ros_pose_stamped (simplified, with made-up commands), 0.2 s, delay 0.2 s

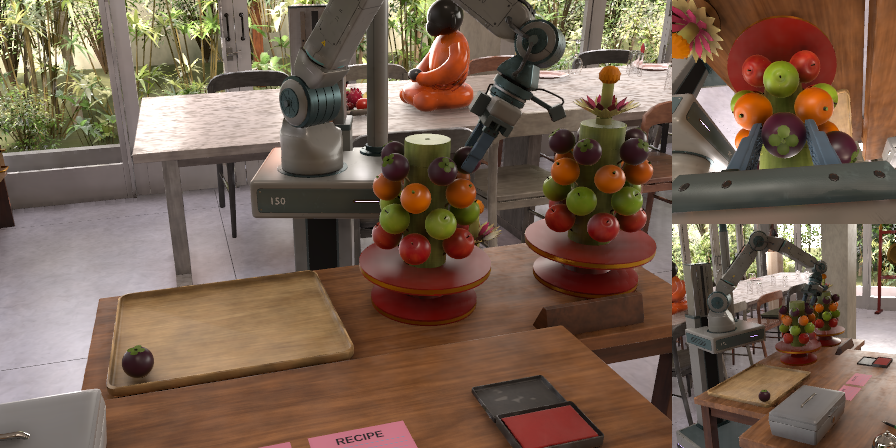R 402 317 276, 1 -48 -88, 100 1 0, 47. Base. Camera 1507 182 590, -93 -8 -37, -8 100 -2
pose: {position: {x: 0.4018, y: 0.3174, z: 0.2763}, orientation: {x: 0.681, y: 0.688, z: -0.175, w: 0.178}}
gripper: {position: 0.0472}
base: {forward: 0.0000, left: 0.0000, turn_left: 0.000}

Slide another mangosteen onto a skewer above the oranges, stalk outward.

pose: {position: {x: 0.4023, y: 0.3166, z: 0.2761}, orientation: {x: 0.681, y: 0.687, z: -0.177, w: 0.182}}
gripper: {position: 0.0708}
